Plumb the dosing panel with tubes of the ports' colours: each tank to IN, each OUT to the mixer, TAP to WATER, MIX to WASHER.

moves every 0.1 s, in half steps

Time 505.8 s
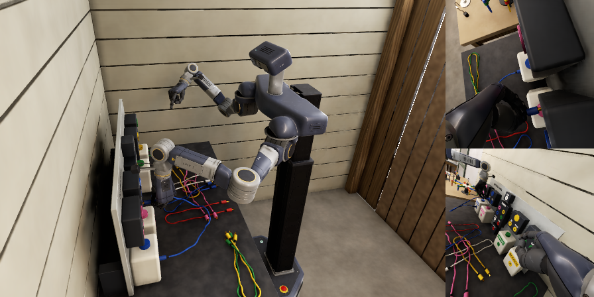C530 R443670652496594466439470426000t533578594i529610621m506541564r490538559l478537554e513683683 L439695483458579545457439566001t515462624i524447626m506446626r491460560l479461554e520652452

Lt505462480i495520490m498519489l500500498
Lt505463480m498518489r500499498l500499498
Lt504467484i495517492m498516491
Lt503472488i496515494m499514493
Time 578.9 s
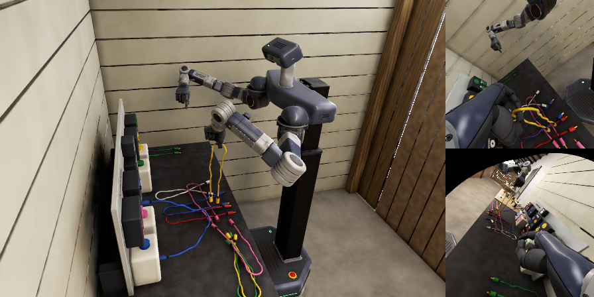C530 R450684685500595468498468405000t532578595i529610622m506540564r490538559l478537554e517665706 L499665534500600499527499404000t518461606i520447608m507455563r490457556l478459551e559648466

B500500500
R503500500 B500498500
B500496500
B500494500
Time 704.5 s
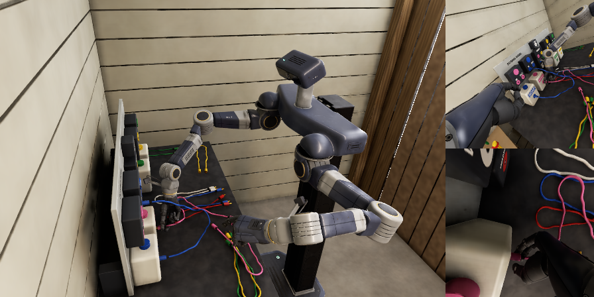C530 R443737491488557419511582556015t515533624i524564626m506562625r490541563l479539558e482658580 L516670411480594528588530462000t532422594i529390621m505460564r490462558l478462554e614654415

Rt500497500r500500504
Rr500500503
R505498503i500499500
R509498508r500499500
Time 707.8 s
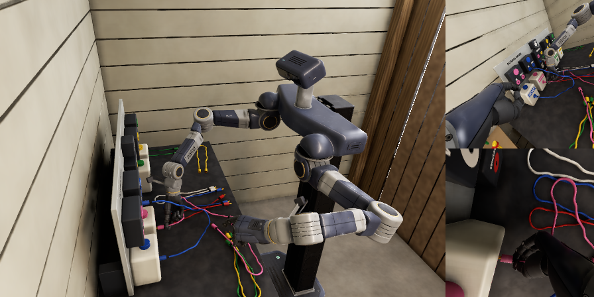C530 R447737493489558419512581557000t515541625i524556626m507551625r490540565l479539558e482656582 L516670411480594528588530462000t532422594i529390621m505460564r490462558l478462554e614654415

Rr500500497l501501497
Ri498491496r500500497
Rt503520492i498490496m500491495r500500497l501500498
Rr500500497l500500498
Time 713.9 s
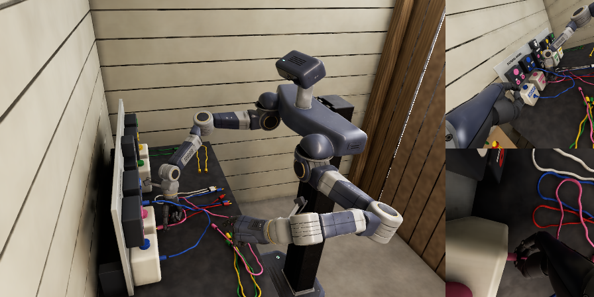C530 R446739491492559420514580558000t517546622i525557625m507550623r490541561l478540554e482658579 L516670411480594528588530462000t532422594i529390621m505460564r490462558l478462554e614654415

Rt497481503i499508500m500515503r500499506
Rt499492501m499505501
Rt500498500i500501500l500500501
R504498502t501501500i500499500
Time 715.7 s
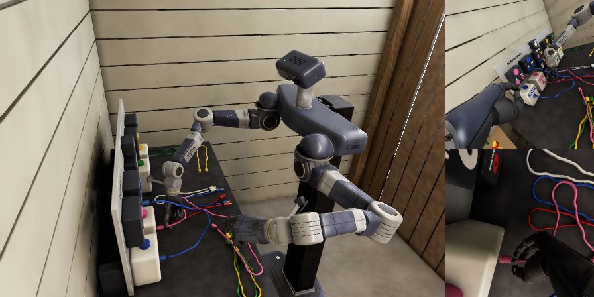C530 R447737494490558419513581557013t515533625i524561625m506560626r490540566l478539559e482656583 L516670411480594528588530462000t532422594i529390621m505460564r490462558l478462554e614654415

Rt500505500i500495500m500494500
R501498502t500505499i500495500m500494499
Rt500505500i500495500m500494499
Ri500495500m500494499
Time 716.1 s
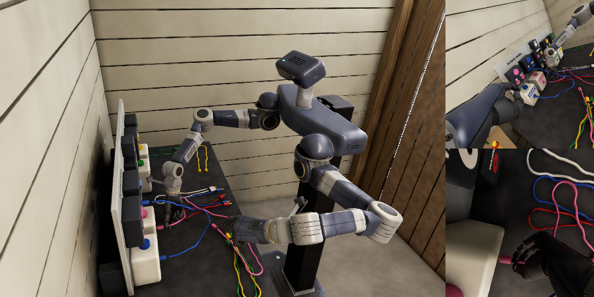C530 R447737494490558419513581557004t515537625i524556625m506556626r490540566l478539559e482656583 L516670411480594528588530462000t532422594i529390621m505460564r490462558l478462554e614654415

Rt500501500i500499500
Rm500493499
Rt500510497i499495498m500495497r500500499
Rt502523492i498490496m499490494r500500497l501501498
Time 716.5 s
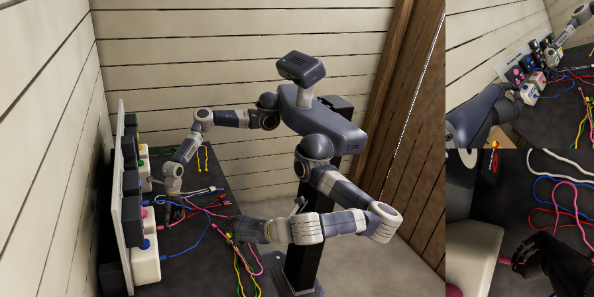C530 R447737494490558419513581557004t515536625i524555626m507553627r490540566l478539559e482656583 L516670411480594528588530462000t532422594i529390621m505460564r490462558l478462554e614654415

Rt503533486i497485494m498486491
Rt504534484i496484493m498484491r500500497l501501497
Rr500500497
Rr500500497l500500498
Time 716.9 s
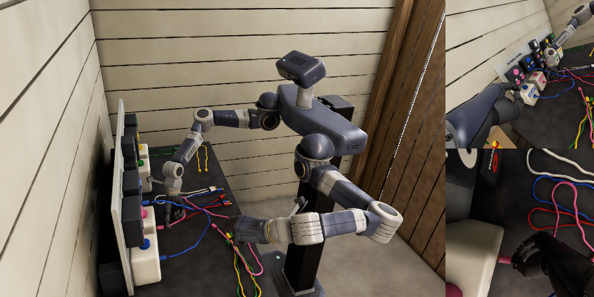C530 R447737494490558419513581557000t515540625i524554625m508552625r490540563l479540556e482656583 L517670411480594528588530462000t532422594i529390621m505460564r490462558l478462554e614654415

Rm497486492r500500497l500500498
Rr500500497l500500498
Rl500501498
Rr500501497l500501498
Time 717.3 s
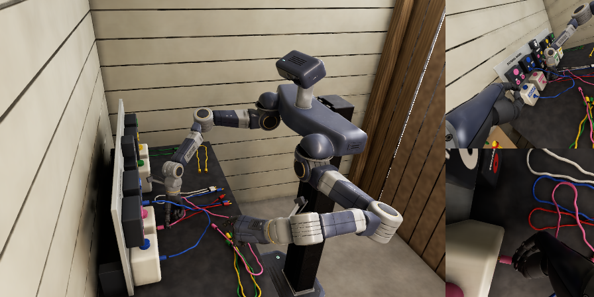C530 R447737494490558419513581557000t513541624i523554625m505551625r490540559l478541553e482656583 L516670411480594528588530462000t532422594i529390621m505460564r490462558l478462554e614654415

R500498503t506533483i497483492m500485491l500501498
R496498501t505531485i497484493m500486492l500501498
R490496501t505526488i497486495m500488494r500501499
R482494500500502503500t505529486i495485494m500487493
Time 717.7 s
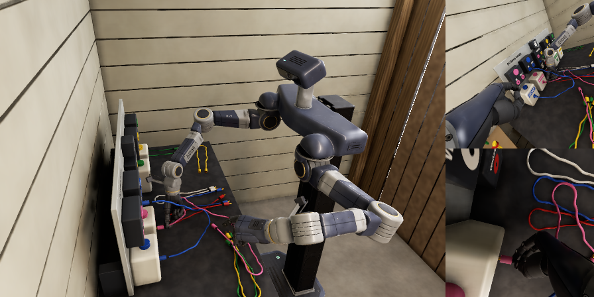C530 R447737494490559420513581557000t512542624i524554626m504551625r490541557l478542551e482657583 L517669411480594528588530462000t532422594i529390621m505460564r490462558l478462554e614654415

R476492500t506532483i496483492m500486491r500501499
R472492498t507533482i496481491m501485491r500501499
R472492498
R472492498r499501499
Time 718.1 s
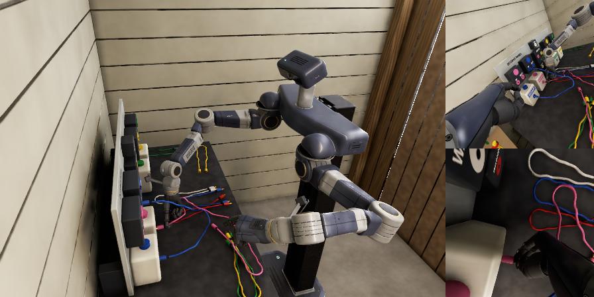C530 R446736494490559420513580558000t510545623i520556626m505552625r490542556l478542551e482657581 L517669411480594528587530462000t532422594i529390621m505460564r490462558l478462554e614654415

R473494499
hold
hold
R469496498
R463496497
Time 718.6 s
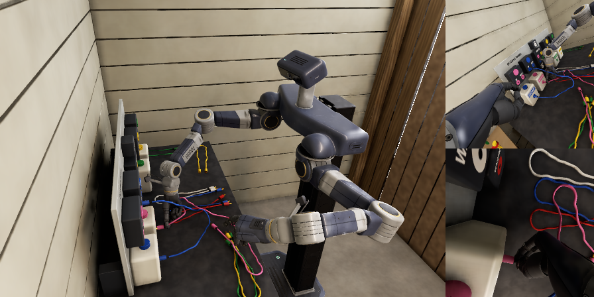C530 R445736494491559420513580558000t509545623i519556626m505552625r489543556l478542551e482657581 L517669411479594527587530462000t532422594i529390621m505460564r490462558l478462554e614654415

R458496497
R455496497
R456496498
hold
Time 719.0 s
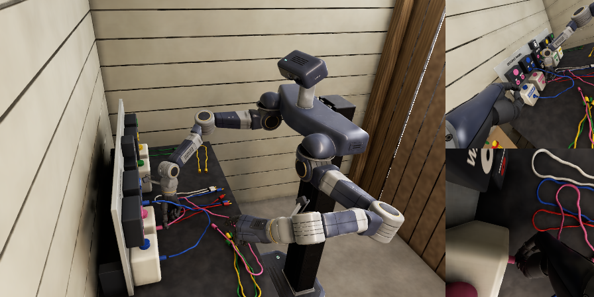C530 R444737493491559420513580558000t508545622i519557626m505554626r489543556l478542551e482659579 L517669411479594528587530462000t532422594i529390621m505460564r490462558l478462554e614654415

hold
hold
R476494502
R485496505e500486506
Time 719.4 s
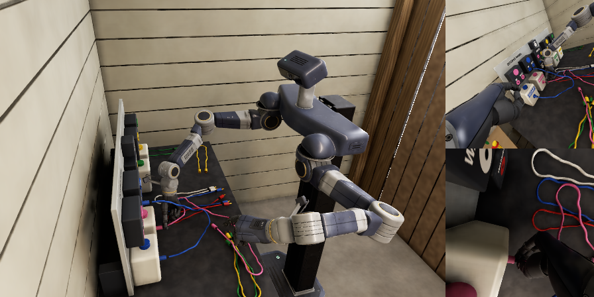C530 R444737493490559420513581558000t508545622i519557626m505554626r489543556l478542551e482659580 L517669411480594528587530462000t532422594i529390621m505460564r490462558l478462554e614654415

R500498506
R511500507t511529485
R514500507t509520490i501484493m500488492r500499502l500499501
R514498504t507505498i502491497m500496497r501498506l501499502
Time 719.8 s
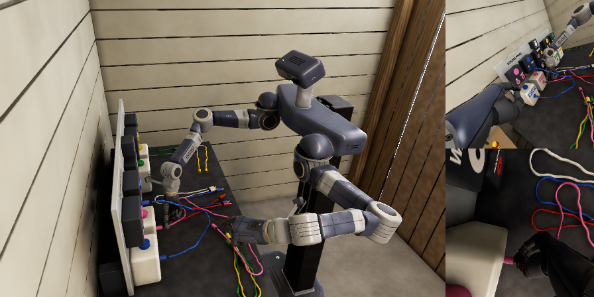C530 R445737493488558420513581557000t510545622i521555626m506553626r490542557l478541552e482656582 L516670411480594528588530462000t532422594i529390621m505460564r490462558l478462554e614654415

R512498505t506486502i503507499m501509499l501498507
Rt505484502i502509499m500511499
Rt505484501i501510499m501512499r500500502
Rt501492500i501506500m500506500r500500502l500499502
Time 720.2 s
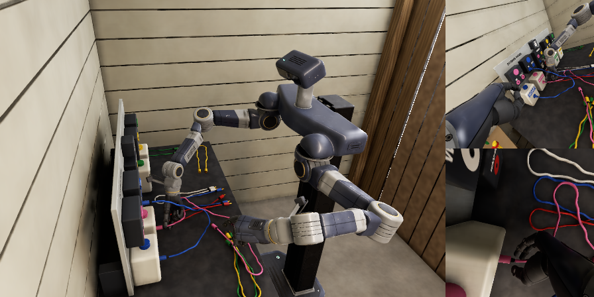C530 R446737494488558420512581557018t515531624i524563625m506563625r490541562l479540558e482656583 L517670411480594528588530462000t532422594i529390621m505460564r490462558l478462554e614654415

Rt500499500i500501500m500501500l500500502
Rt499502500r500500502
R505498503r500500502
R511494509r500500502
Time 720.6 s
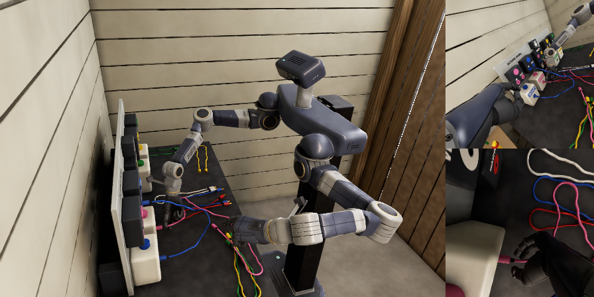C530 R447737494489558420512581557020t515529624i524564625m506565625r490540565l478540560e482656583 L516670411480594528588530462000t532422594i529390621m505460564r490462558l478462554e614654415

R520488520
R528486526
R528486526
R523488520m500499500
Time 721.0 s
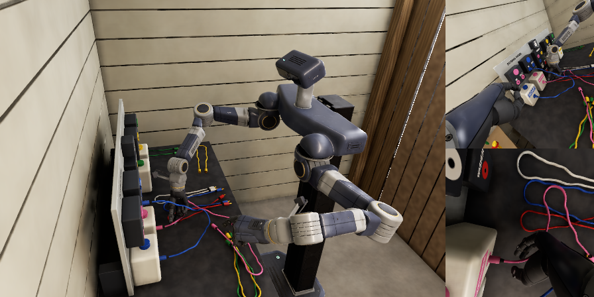C530 R452735499488558420512581557020t515529624i524564625m506565625r490540566l478540560e482652589 L516670411480594528588530462000t532422594i529390621m505460564r490462558l478462554e614654415

R513494512m500499500
R505496506m500499500
Rm500499500
hold
Rm500498500
hold
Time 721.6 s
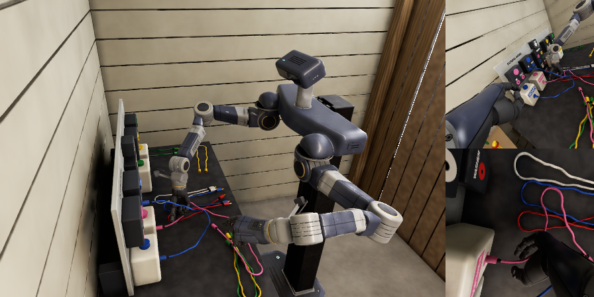C530 R453734500489558420512581557020t515529624i524564625m506564626r490540566l478540560e482651590 L516670411480594528588530462000t532422594i529390621m505460564r490462558l478462554e614654415

hold
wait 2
R505490503
R507480505500498500500e500486500
R509468508502494499500e501478504
